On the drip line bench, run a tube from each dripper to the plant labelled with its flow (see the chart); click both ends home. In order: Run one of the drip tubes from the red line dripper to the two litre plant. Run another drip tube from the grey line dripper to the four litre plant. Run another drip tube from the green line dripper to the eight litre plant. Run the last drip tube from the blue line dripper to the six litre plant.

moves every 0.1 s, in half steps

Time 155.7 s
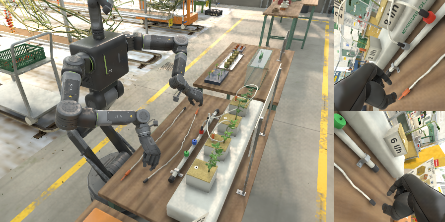C534 R478709450471589465577500436011t515529624i515566626m506544574r490540566l479539560e402641455 L544709577515589543405500532010t515471624i515435625m506456574r490460566l478461560e520635638

hold
hold
R499506502494500506500 L497508501508500496500
R499518502485500512500 L497520501517500493500
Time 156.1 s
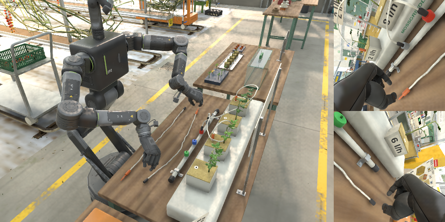C534 R478710450469588463577500436011t515529624i515566626m506544574r490540566l479539560e403642456 L544710578516587546405500532010t515471624i515435625m506456574r490460566l478461560e520635637

R499536502478500520500 L496536499527500490500
R500546500472500524500 L498544499534500489500
R501552503468500525500 L498552499539502486500
R499550502468500525500 L497552501539502486500
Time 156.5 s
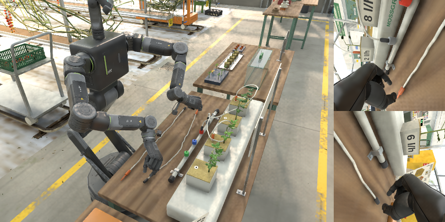C534 R478719449456573448577500436011t515529624i515566626m506544574r490540566l479539560e413647460 L544719578523573565406500533010t515471624i515435625m506456574r490460566l478461560e519641625

R499544502476500519500 L497546501529500489500
R499536502485500512500 L497536501517500493500e485526459
R499528502492500506500 L499528504
R497522501 L499522504
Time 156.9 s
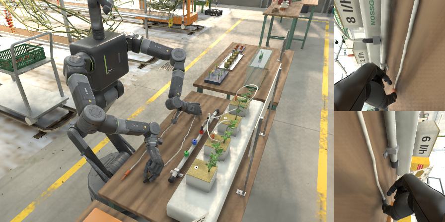C534 R478726449451564441577500436011t515529624i515566626m506544574r490540566l479539560e420653465 L544726578525564572406500533010t515471624i515435625m506456574r490460566l478461560e516647616

R499512502 L499512502
R499504502 L499504502500500500500
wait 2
Rt501503500i500497500 Lt500498500i500502500
Rt501505500i501495500 Lt500496500i500505500
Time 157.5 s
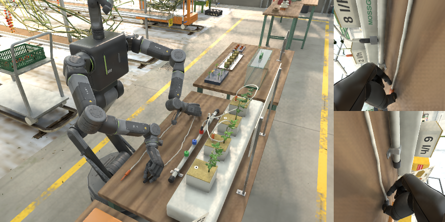C534 R478727449451564441577500436010t514529624i515565626m506544574r490540566l479539560e421654465 L544727578525564572406500533010t515471624i515435625m506456574r490460566l478461560e516649615

hold
Rt501505500i501493500 Lt501496500i501506500
Rt501505500i501493500 Lt500496500i501506500
Rt500505500i501492499 Lt500496500i501507500
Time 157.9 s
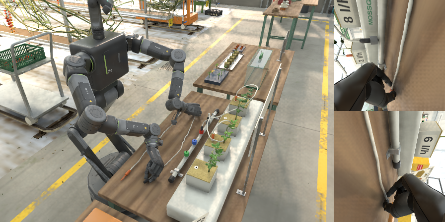C534 R478727449451564441577499436003t515534625i515562627m506544574r490540566l479539560e421654466 L544727578525564572406500533003t515466624i515439626m506456574r490460566l478461560e516649616

Rt500505500i501491499 Lt500496500i501508499
Rt500502500 Lt500496500i501509499
Rt501508497i502489496m500500499r500500499l500500499 Lt500496499i501508498
Rm500500498r500500498l500501498 L497500501t501493497i502510496m500500498r500500499l500499498
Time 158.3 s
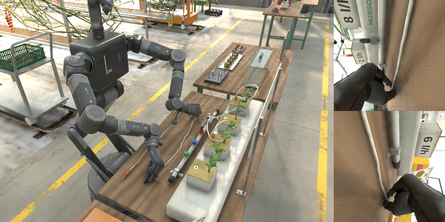C534 R478727449451564441577499436000t515536625i516558627m506544574r490540566l479539560e421654466 L544727578525564572406500533000t515464625i516443627m506456574r490460566l478461560e516649616

Rt501511497i502488496m500500497 Lt501490497i502512496m500500497r500499498
Rm500500497r500501498l501501498 Lt501491498
Rt501509498 Lm500500498r500499498l501500498
hold
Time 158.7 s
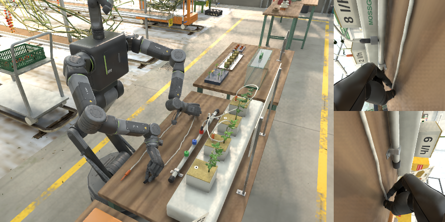C534 R478727449451564441577499436000t515538625i516557626m506544571r490541563l479540557e421654466 L544727578525564572406500533000t515463625i516445626m506456571r490459564l478460558e516649615

hold
R497496503 L497496501
R497488503 L498488499
R501474504e500484494 L498474499498500499500r500500499
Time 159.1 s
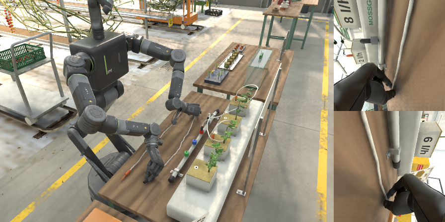C534 R478727449451564441577500436000t515538625i516556626m506544571r490541563l479540557e420654465 L544727578525564572406500533000t515463625i516446626m506456571r490459563l479460557e516648616

R504460508503500497500i502489497m500500499r500500499l500500499e500474489 L497460497496500501500t501491497m500500499
R505442515507502492500 L496444494490498503500m500500498r500500498l500500499
R506426519511502487500m500500498r500500498l500500498 L496426494484498503500
R507410522517504481500 L496410494475496504500m500500498l500499499e518442545
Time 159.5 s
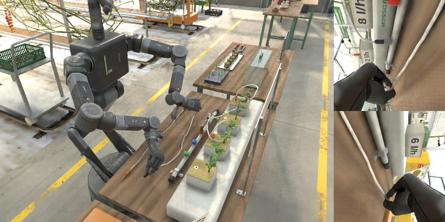C534 R479717451454569444576499435000t515537625i516555626m506544570r490541562l479540556e418648462 L543717577524569569405501532000t515464625i516446626m506456569r490459561l479460556e518642619

R511398523521506476500 L495400496466494507500e517436559
R515394529525508471500t501510497m500500499 L496394494461494507500e513442566
R520394533528506470500 L499394491459494509500e508450568
R528398540528506470500 L503398484459494509500e503452556
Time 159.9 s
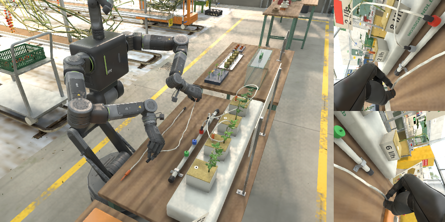C534 R482697457466585459573496432000t515537625i516555626m506544568r490541561l479540555e412640458 L542697574518585550404504529000t515464625i516446626m506456568r490459561l479460555e521631632

R536402542528508470500 L508402477461494509500
R545406548528508470500r500501499 L511408468461494509500l500500499
R550410552528506470500e518476504 L515412465459494509500
R555410555527506467500e525476507 L516412461459494509500
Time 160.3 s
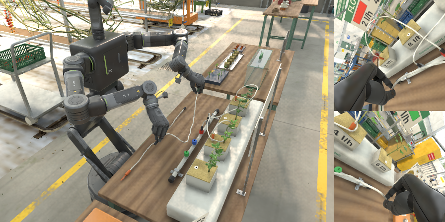C534 R492679467484596477569494427000t515538625i516555626m507544568r490541560l479540555e413635457 L544679567511596525403505523000t515464625i516446626m506456568r490459561l478460555e520624640

R555414555527506467500e525478507 L518414462459494507500
R557422554528508468500e527482507 L521422459459494507500
R560432553528508468500e530490511 L526432456457494508500
R565450549528506470500 L534450451459494509500
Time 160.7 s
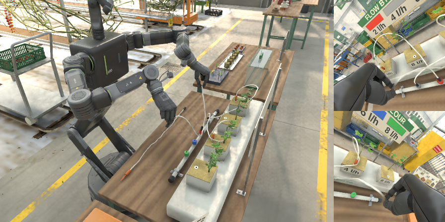C534 R504664478505600496563494423000t515538625i517555626m507544568r490542560l479540555e418631459 L549664558505600498402506518000t515463625i516446626m506456568r490459561l478460554e520621643

R571466544528506470500 L545466446459494509500
R577482540528506468500 L556484439459494507500
R580494537527508467500 L563494435457494506500
R582500538527506467500 L566500434457494506500l500500501e502528475
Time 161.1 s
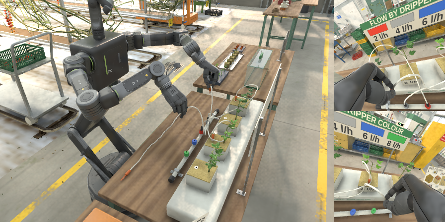C534 R520660487526596514559496419000t515538625i517555626m507544568r490542560l479540555e425635463 L559660545500596471401504512000t515463625i516446626m506456568r490459561l478460554e520625640

R582502538527506467500r500500501 L565502436457494506500
R577500534526506469500m500500501l500500501 L559510440461494507500m500500501
R568500530523506472500e531526526 L554518445466494507500r500500501
R558502523518504479500e524518521 L541532455473496505500l501501501
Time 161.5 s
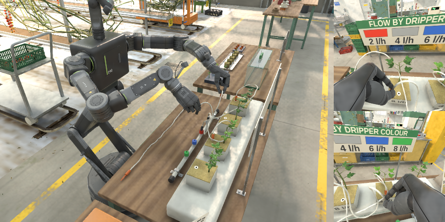C534 R537660494545585529555499416000t515538625i517555626m506544569r490541561l478540556e432641468 L571661532496585447400501508000t515463625i516446626m506456569r490459561l478460555e521631634

R547504517515504482500m500500501r500499501 L532540465478496503500m500500501
R533506509511504487500 L521546476483498500500
R521502505505502491500 L514540484489498500500
R514500503502500494500m500500499r500500499l501500499 L507530492494498500500
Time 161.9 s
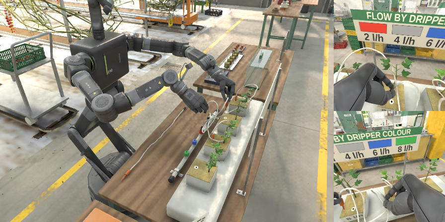C534 R545661497553578534553501415000t515538625i517555626m506544569r490541562l478540556e435644471 L577669526496578437400500506000t515463625i516446626m506456569r490459562l479461556e520638630

R508500503501500496500 L502518494m500500499r500500499l500499499
hold
L498500499
Lm500500499
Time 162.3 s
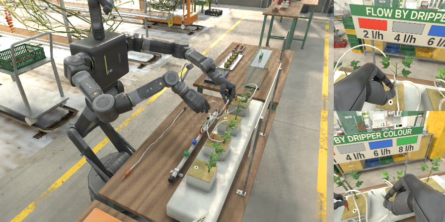C534 R546661497554577534553500415000t515538625i517555626m507544568r490541561l479540555e436644471 L578672525496577436400500505000t515463625i516446626m506456569r490459561l479460555e520639629

hold
hold
hold
hold
R496498499 L496496499
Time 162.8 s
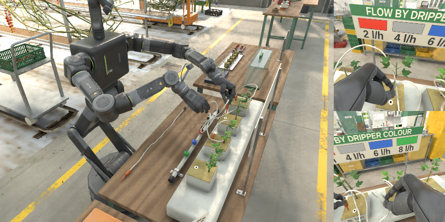C534 R546661497554577534553500415000t515538625i517555626m507544568r490541561l479540555e436644471 L578672525496577436400500505000t515463625i516446626m506456568r490459561l479460555e520639629

hold
hold
hold
L497500501493500502500
L497504501486500504500
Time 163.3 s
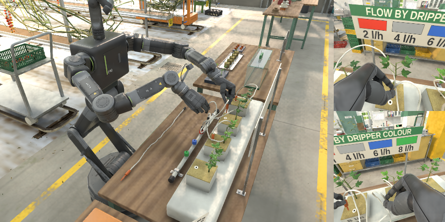C534 R546661497554577534553500415000t515538625i517555626m507544568r490541561l479540555e435644471 L578672525496576435400500505000t515463625i516446626m506456568r490459561l479460555e520639629

R497498501 L499510504481500506500
L499512504476500507500
L497510503479500505500
L497506501486500504500
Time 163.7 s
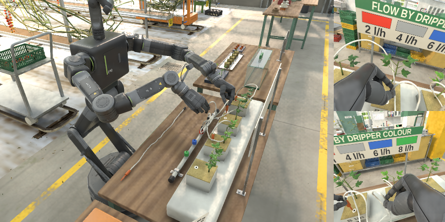C534 R546661497554577534553500415000t515538625i517555626m507544568r490541561l479540555e435644471 L577674525493566425400496506000t514463625i516446626m506456568r490459561l479460555e519645632

hold
hold
hold
L496502501
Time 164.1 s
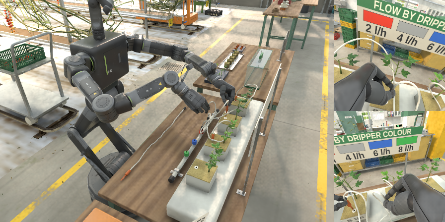C534 R546661497554577534553500415000t515538625i517555626m507544568r490541561l479540555e435644471 L578674525493564424400496506000t514463625i516446626m506456568r490459561l479460555e518645633

L496508501
L496512501e498502499
L497512501e501498496
L497510501e501498496
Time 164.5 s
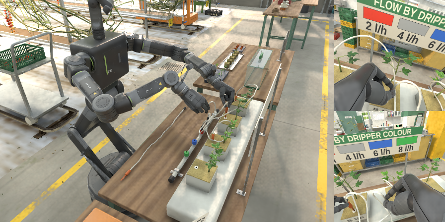C534 R546661497554577534553500415000t515538625i517555626m507544568r490541561l479540555e435644471 L577677525493564424400496506000t514463625i516446626m506456568r490459561l479460555e518646633

L497508501e499504496
L498504499
hold
hold
hold
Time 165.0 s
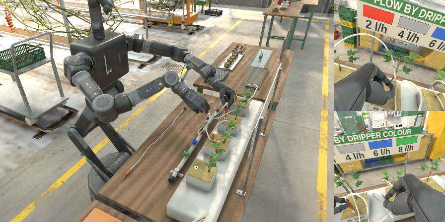C534 R546661497554577534553500415000t515538625i517555626m507544568r490541561l479540555e435644471 L577678524493564424400496506000t514463625i516446626m506456568r490459561l479460555e518646633

hold
L497500503
L499504504
L500512506
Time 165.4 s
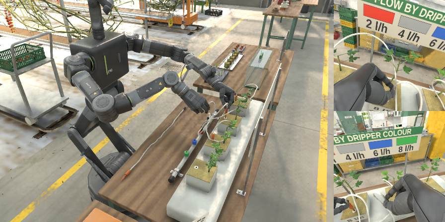C534 R546661497554577534553500415000t515538625i517555626m507544568r490541561l479540555e435644471 L577679525493564424400496506000t514463625i516446626m506456568r490459561l479460555e518647633

L501516504
L499520504
L497526503r500499499
L497532503
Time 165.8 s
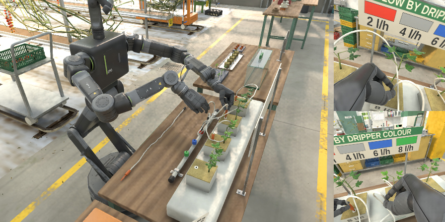C534 R546661497554577534553500415000t515538625i517555626m507544568r490541561l479540555e435644471 L578682525493564423400496506000t515463625i516446626m506456568r490459561l479460555e518648633

L499534502m500500501
L499538504r500500501
L497544503l500501501
L497548503m500500501
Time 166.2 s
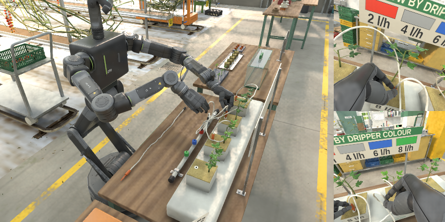C534 R545661497554577534553500415000t515538625i517555626m507544568r490541561l479540555e435644471 L578686526493564423400496506000t519463624i517450625m506456569r490459561l478460556e517650633

L497544501r500501501
L499514496
hold
hold
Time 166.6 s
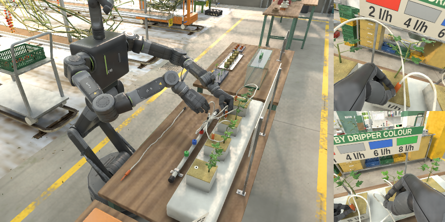C534 R546661497554577534553500415000t515538625i517555626m507544568r490541561l479540555e435644471 L578690527493564423400496506000t516461624i517450625m506456569r490459562l478461556e516652633

L495500496i501506498
hold
Li501506498
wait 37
L496498499t500495498i501505498m500500501l501500501
L496494499t499499500i500498500m500500502r500500502l501500502
L496486499t499505500i499491500m500500504
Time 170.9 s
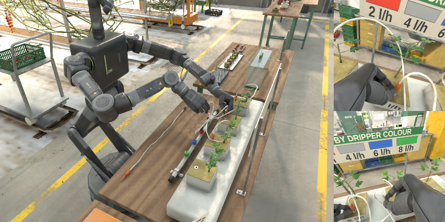C534 R546661497554577534553500415000t515538625i517555626m507544568r490541561l479540555e435644471 L578690527493564424400496506000t516461624i517449625m506456570r490459562l479461557e516652633

L496478499t499508500i499488500m500500504r500501503l500500502
L496470499t500508500i499490500r500500502l500500502
L498466499t500507501
L497466497t500502501r499500501
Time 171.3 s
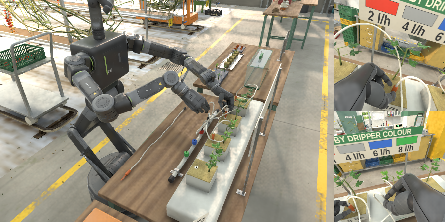C534 R546661497554577534553500415000t515538625i517555626m507544568r490541561l479540555e435644471 L578685526493564424400496506007t515469624i516438625m506456574r491460565l479461559e517650633

L496470494e506482496
L495482490t500498500
L496490488
hold
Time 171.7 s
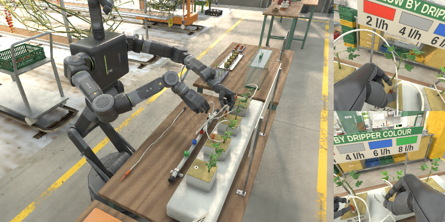C534 R546661497554577534553500415000t515538625i517555626m507544568r490541561l479540555e435644471 L577682524493564424400496506007t515469625i516438625m506456574r490460566l479461560e518648632

hold
hold
L497498503t500498500i499501501
Lt501495499i500503500
L499498504t502484495i502514495m500500498r500499498l500500498
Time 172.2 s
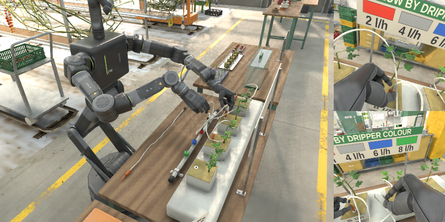C534 R546661497554577534553500415000t515538625i517555626m507544568r490541561l479540555e435644471 L577682524493564424400496506005t515467624i515438626m506456574r490460566l479461560e518648632

Lt500499500i500501500m499500500r501500500l500501500
Lt499499501i500502501m500500501r500500501
Lt500501500i500499500m500500501r500500501l500500501
L497498501t500493498i501507498m500500498r500500499l501499499
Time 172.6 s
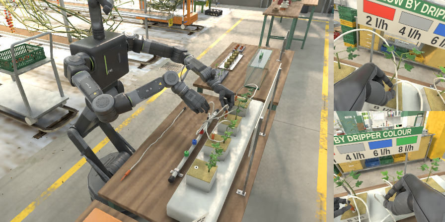C534 R546661497554577534553500415000t515538625i517555626m507544568r490541561l479540555e435644471 L577682524493564424400496506000t515463624i516444625m506456574r490460566l478461559e518648632

Lt501490497i501508497m500500497r500500497l501499498
Lt500497501i500500502m500501500r500500501l501500500
Lt500496499i500502499m500500501r500500501
Lt501493498i501504498m500500499r500499500l500501500
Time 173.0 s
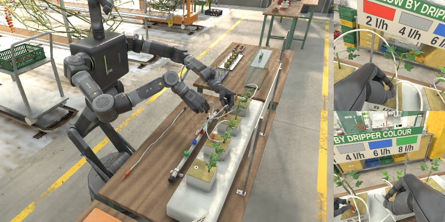C534 R546661497554577534553500415000t515538625i517555626m507544568r490541561l479540555e435644471 L577682525493564424400496506000t515462624i516444625m506457573r490460566l479461559e518648632

Lt500491497i501507497r500499498l500500498
Li501507498r500500497
Lt500493498m500500498r500500498
Ll500499499
hold
L497502501
L497506501
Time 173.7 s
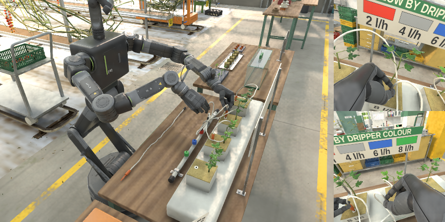C534 R546661497554577534553500415000t515538625i517555626m507544568r490541561l479540555e435644471 L577682524493564424400496506000t515461624i516445625m506456570r490459563l479460556e518648632

L497510501
L497518503
L497524503
L499528504t500492498i501507498
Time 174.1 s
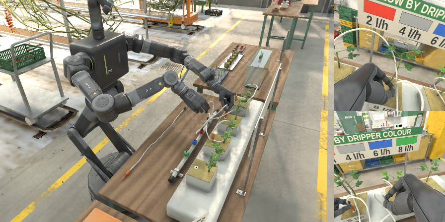C534 R546661497554577534553500415000t515538625i517555626m507544568r490541561l479540555e435644471 L577682525493563423400496506000t516461624i516445625m506456570r490459563l479460556e517649632

L499528504t500491497i501508497
Lt499490497i501509497r500500499
Lt499489496i501510496m500500499
Lt499488496i501511496l500500499
Lt500486496i502513496r500500499
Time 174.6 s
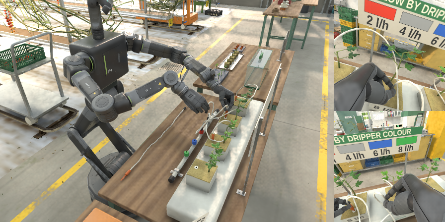C534 R546661497554577534553500415000t515538625i517555626m507544568r490541561l479540555e435644471 L577682525493563422400497506000t517461624i516445625m506456570r490459562l478460556e517649632

Lt500485495m500500499
R500498500 Lt500484494i503514494r500499499
L497530501t500482493i502516493m500500498l501500499
L497538503
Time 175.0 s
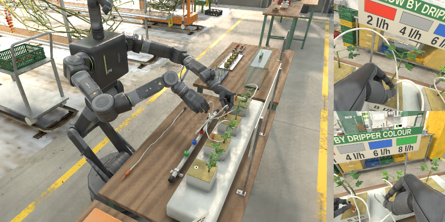C534 R545661497554577534553500415000t515538625i517555626m507544568r490541561l479540555e435644471 L577683525493563422400497506000t518461624i517445625m506456569r490459561l478460555e517650632

L497540503t499481492i502518492r500500499
Lt501480492i504519492m500500499
Lt500485495i503514495
Lt500487496i502512496
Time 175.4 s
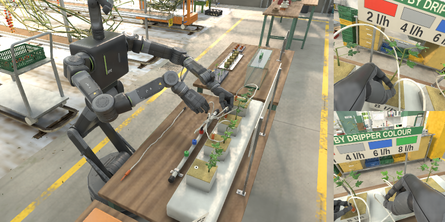C534 R546661497554577534553500415000t515538625i517555626m507544568r490541561l479540555e435644471 L577686525493563423400496506000t517461624i516446625m506456567r490459560l479460555e517651632

Lt499492498i501506498m500500501
Lm500500502r500500501l500500501
hold
Lt499491497i501508497m500500502r500500502
Lt499490496i501509497l500500501
L497510501t499489496i501510496
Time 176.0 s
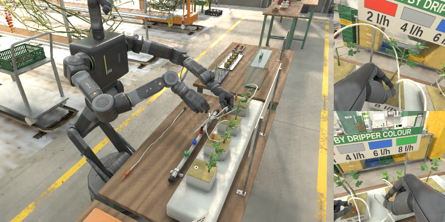C534 R546661497554577534553500415000t515538625i517555626m507544568r490541561l479540555e435644471 L577686525493563423400496506000t517461625i517445625m506456570r490459562l479460556e517651632

L497504501t499487496i501511496r499500500
L497496501t500486495i502512495m500500499r499500499l500500499
L497492501t499491497i501508498
Lt499492497i501507498l501500500
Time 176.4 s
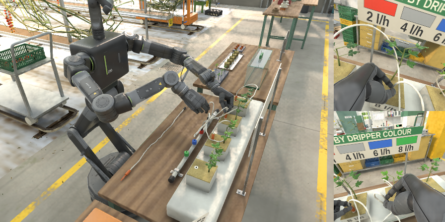C534 R546661497554577534553501415000t515538625i517555626m507544568r490541561l479540555e435644471 L577685525493564424400495506000t517461625i516445625m506456569r490459561l478460555e517650632

Lm500500501r500500501
hold
Ll500500501
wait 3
L497494501
hold
hold
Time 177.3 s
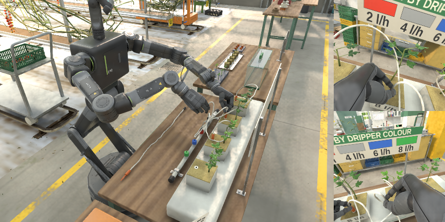C534 R546661497554577534553500415000t515538625i517555626m507544568r490541561l479540555e435644471 L577685525493564424400496506000t516462625i516446625m506456570r490459562l478460557e517650632

R487502495501502498500 L498492499
R475506487503506497500 Li501506498
R454514473506510496500 L497490501t499496498i500502498m500500501r500501501l501500501
R439522462507512492500 Lt499503500i500495500m500500502r500500502l500500502
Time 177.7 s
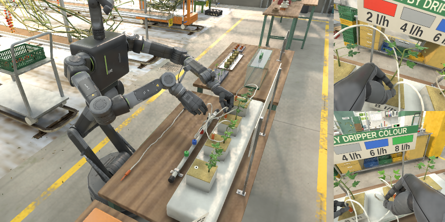C534 R542663494557575534550501413000t515538625i517555626m507544568r490541561l479540555e431646469 L577685525493564424400495506000t516462625i516445625m506456570r490459563l478460557e517650632

R424536452508514490500e420528463 L497488501t499509500i499490500m500500502
R420548450508516490500 Lt501509500i499490501m500500502r500500502l500500502
R431564456507514492500 L498496506m500500502
R448580467506510494500 L500494513t500503500
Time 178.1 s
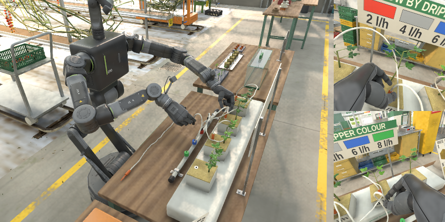C534 R528672485565570531541503409000t515538625i517555626m507544568r490541561l479540555e415653462 L577683525493564424400496506010t515471624i515436626m506456573r490459565l478460559e517649633

R467596480 L501484522r500500501l501501501
R481602489e468538508 L502472530
R487600495e481534510 L500454536
R491590497e487534512 L499436538e507464539
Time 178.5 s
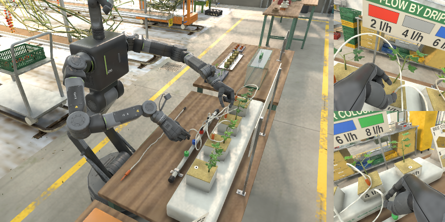C534 R523692481566568531539504408000t515538625i517555626m507544568r490541561l479540555e407661463 L578678530493564424400496506011t515472625i515435626m506456574r490459566l479461560e518647638

R494572500e493532514 L484430533506498500500
R496552501e498524512 L467428527513498498500
R497532501e501514509 L442446515522496497500
R497522501 L423464507529492497500
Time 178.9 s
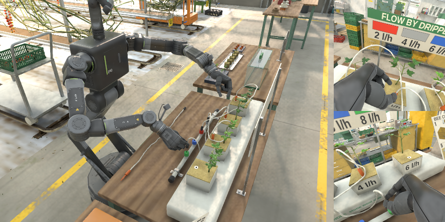C534 R522703481566568531539504408000t515538625i517555626m507544568r490541561l479540555e405666465 L572666536495570429400496503011t515472625i515435626m506456574r490459566l479461560e519639644

L408480497535490498500
L404490496536490496500
L415494493531492496500
L434496496525494496500
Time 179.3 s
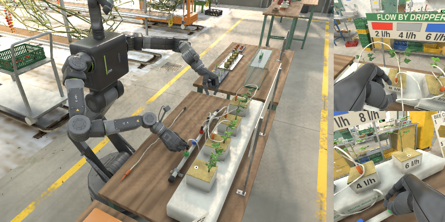C534 R522705481566568531539504408000t515538625i517555626m507544568r490541561l479540555e405666466 L555664536501584446400499496011t515472625i515435626m506456574r490459566l479461560e520634640

R499498502 L458498498517496500500
L477500500
L491500501504500501500
hold
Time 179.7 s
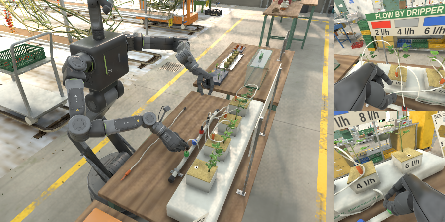C534 R522705481566568531539504408000t515538625i517555626m507544568r490541561l479540555e405666466 L550664536503588453400500494011t515472625i515435626m506456574r490459566l479461560e520632636

hold
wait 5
R498502499 L499500502
R498506499
R498512499
